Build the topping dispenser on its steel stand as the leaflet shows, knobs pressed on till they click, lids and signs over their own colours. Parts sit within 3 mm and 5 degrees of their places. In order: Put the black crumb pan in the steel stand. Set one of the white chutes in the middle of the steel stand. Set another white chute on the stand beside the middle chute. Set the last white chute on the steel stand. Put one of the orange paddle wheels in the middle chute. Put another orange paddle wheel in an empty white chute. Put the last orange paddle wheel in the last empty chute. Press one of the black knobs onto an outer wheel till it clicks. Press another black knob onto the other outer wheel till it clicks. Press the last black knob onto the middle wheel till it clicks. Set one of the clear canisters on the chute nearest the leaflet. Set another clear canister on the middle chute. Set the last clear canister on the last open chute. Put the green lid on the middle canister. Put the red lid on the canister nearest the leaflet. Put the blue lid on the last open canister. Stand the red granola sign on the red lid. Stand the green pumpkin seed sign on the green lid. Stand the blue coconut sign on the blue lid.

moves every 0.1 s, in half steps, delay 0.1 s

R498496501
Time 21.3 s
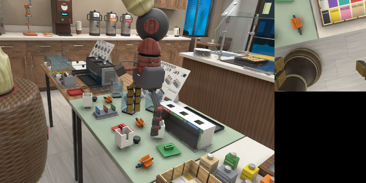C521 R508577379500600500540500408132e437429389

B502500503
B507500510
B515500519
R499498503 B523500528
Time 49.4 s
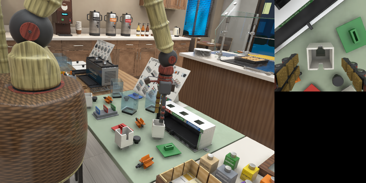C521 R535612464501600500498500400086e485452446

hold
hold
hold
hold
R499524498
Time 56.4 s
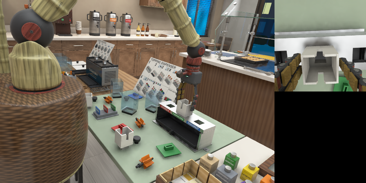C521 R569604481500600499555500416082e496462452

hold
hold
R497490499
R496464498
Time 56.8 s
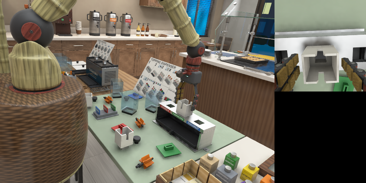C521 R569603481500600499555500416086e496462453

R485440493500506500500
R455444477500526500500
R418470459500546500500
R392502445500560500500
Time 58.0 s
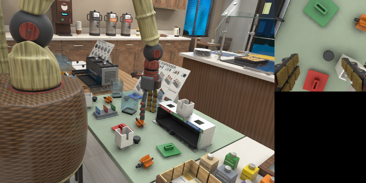C521 R518605454501600500455501411086e473441439

R396528448498560501500
R418520459500546500500
R444514471501532502500
R471508483501516502500
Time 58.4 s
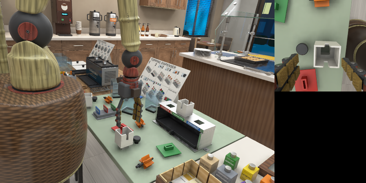C521 R496612443501600500420501439086e469441436

R488508494498506501500
hold
R497500499
hold
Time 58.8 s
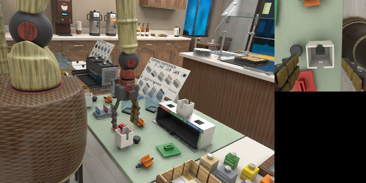C521 R493614442500600500417500444086e470442435

hold
hold
R500502500
R503524498
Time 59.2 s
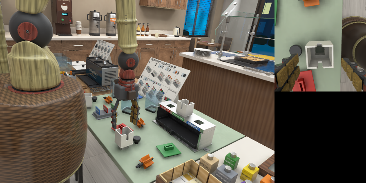C521 R493614441500600500418500443086e470442435

R504548495
R502558496
R499552498
R499530498
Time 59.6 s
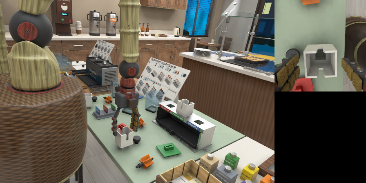C521 R494623441500600500418500443086e477449437

hold
R497496499502500499500
hold
hold
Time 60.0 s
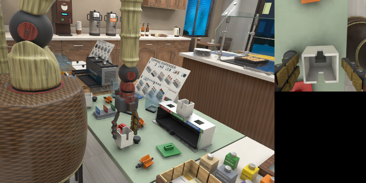C521 R494626441500600500418500443086e479453437

hold
R497498499500500500468
hold
hold
R499496498
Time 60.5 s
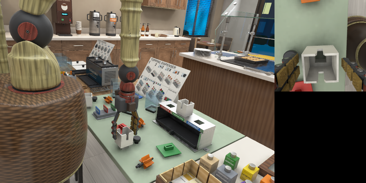C521 R494626441500600500417500443086e480453437

hold
hold
hold
hold
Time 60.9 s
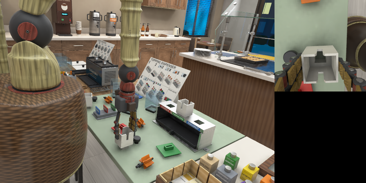C521 R494626441500600500418500443064e480453437

hold
hold
R498494501
R503472505500496500500
R512446514500488500500
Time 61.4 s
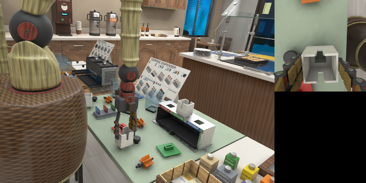C521 R494626441500600500418500443063e479453437

R533430538498468501500
R555428562497448502500
R574436583495434503500
R582446592495426503500
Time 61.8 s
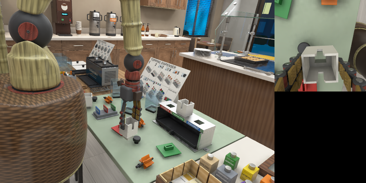C521 R500614448500600498431499428063e473444440

R583450593496424505500
R582450592496424505500
R581448590498424504500
R580450588498424504500
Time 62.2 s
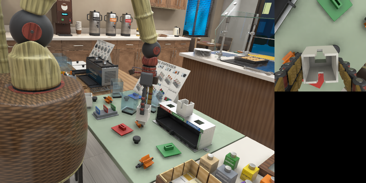C521 R517604466498600494477493403063e473442449

R583452589497428507500
R586458589497432507500
R590464589499440506500
R589474584499448506500
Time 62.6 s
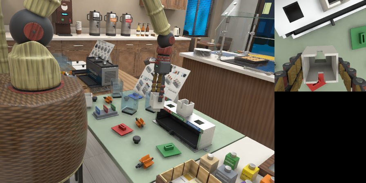C521 R535595485497599490528491405063e477445457

R580484571499464503500
R569496555500478500500
R547504533502490499500
R526506516
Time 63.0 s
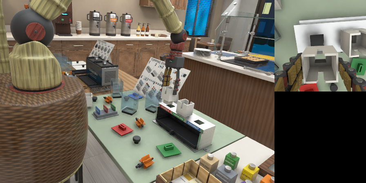C521 R552592500497599488554491416063e484455465

R508504504
hold
hold
hold
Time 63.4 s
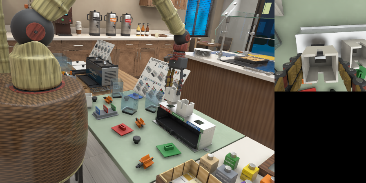C521 R555593502497599488555492417063e487458466

hold
R500498500
R498502501499500498500
R498506501
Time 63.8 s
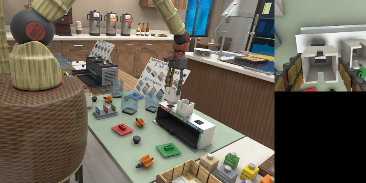C521 R555594502497599488555492417063e487458466

R497510499
R498510501
R498508504
R499504506
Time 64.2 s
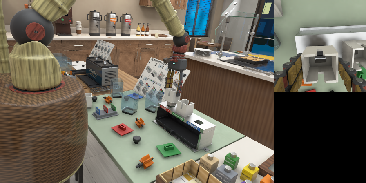C521 R555596503498599488555491417063e487459467

R500502507
R500502507
R498502504502500499500
R498502497506500498500
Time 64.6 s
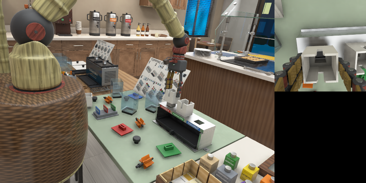C521 R556598504498599488555491417063e488461468

R497502492509500496500
R498502489512500497500
R499502491509500499500
R500506493507500500500
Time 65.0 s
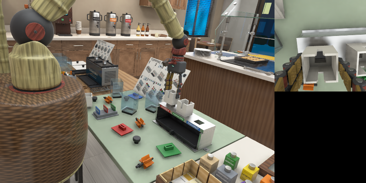C521 R555599503500600493555494417063e487459466

R498508497504500499500
R497508495504500499500
R497504495506500498500
R497506495506500498500
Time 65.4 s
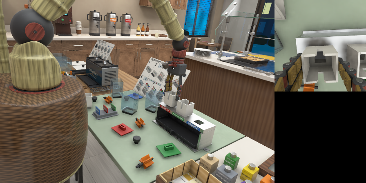C521 R555601502500600497555497417063e488459465

R497506495
R498508497
R499506498
hold
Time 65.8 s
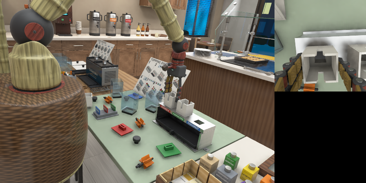C521 R555603502501600500555499416063e488460464

hold
R497496499
hold
hold
hold
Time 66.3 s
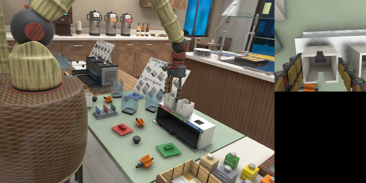C521 R555603502500600499555499416063e488460464

R499496498500500500523
hold
hold
hold
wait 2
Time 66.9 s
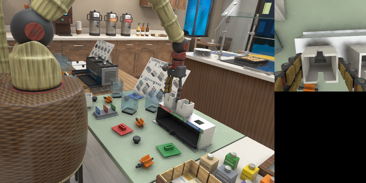C521 R555603502500600499555499416070e488460464

hold
hold
R497492499
R494470499
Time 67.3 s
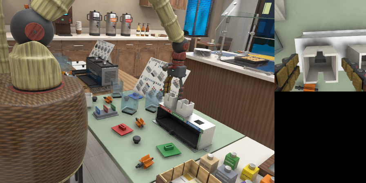C521 R555603502500600499555499416086e488460464

R486448500
R454444510500504500500
R416460519500508500500
R385488530500510500500
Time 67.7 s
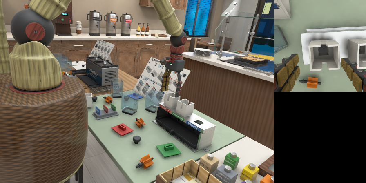C521 R550594503500600500553499415086e484454463

R373506534500510500500
R366520534499510503500
R368520535501510502500
R367522533501512502500
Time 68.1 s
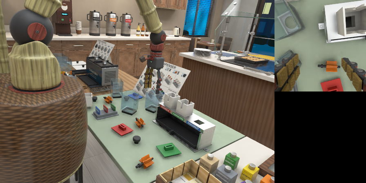C521 R524596510501600499547499412086e472447467

R367520533501512502500
R367520533501510502500
R367520533501510502500
R367522533499510503500
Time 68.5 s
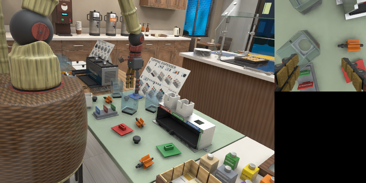C521 R501600517501600500541499409086e459444473

R368520535499512503500
R370520533501512502500
R369520532502512503500
R369520532502510503500
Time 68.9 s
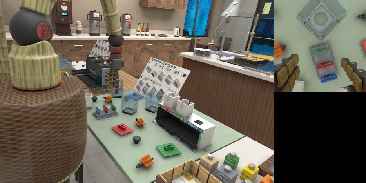C521 R470606526502600499532499405086e446444480

R369520532502510503500
R373520531501510502500
R383518532501510502500
R406514526502508503500
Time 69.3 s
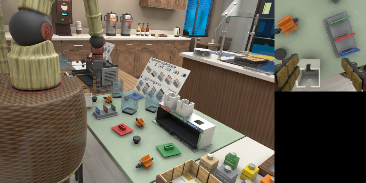C521 R444610532501600499525499403086e432446487

R434510516502506503500
R466506507
R488506501
hold
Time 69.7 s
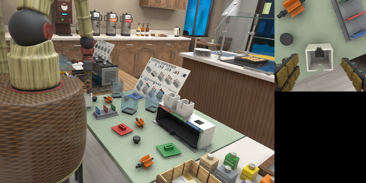C521 R432613536501600500522499402086e424448491

hold
R500496500
hold
hold
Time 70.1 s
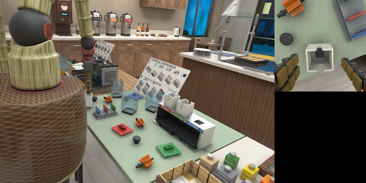C521 R432613536500600500522500402086e424449491

hold
R502496496
hold
R501496494
hold
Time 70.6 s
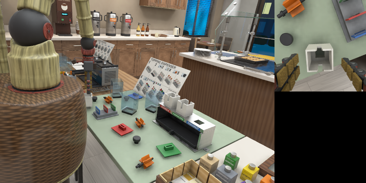C521 R432613536500600500522500402086e424449491

hold
hold
R494526499
R490552500
R492564498
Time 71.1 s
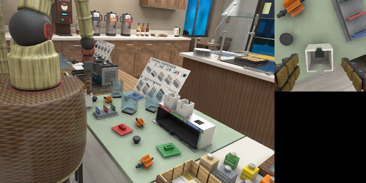C521 R432615536500600500522500402086e424450492

R497552499
R501530497
hold
hold
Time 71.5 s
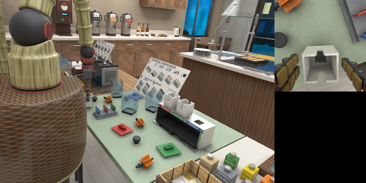C521 R431626536500600499522499402086e425458499

R498496497
R499498498500500500468
hold
hold
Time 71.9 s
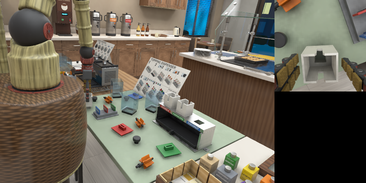C521 R431626536500600500522500402086e424458499

hold
hold
hold
hold
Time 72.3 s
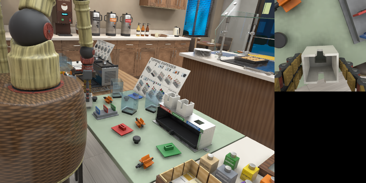C521 R431626536500600500522500402069e425458499

hold
hold
hold
R501492497
